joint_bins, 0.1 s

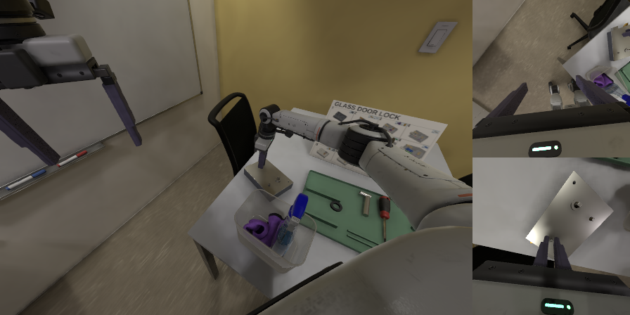R joints 71 38 -78 55 -102 82 156, 585 -349 61, 0 1 -100, -64 77 0, 14. L joints 128 25 -105 83 -57 97 -125, 465 121 407, 0 0 -100, 0 -100 0, 128. Torso joints 372. Base. Head -23 43. Camera 146 -32 596, 67 -29 -68, -39 -92 0

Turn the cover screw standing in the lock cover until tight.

129 128 126 127 129 128 87 27 128 128 128 128 128 128 128 255 128 128 128 128 128 128
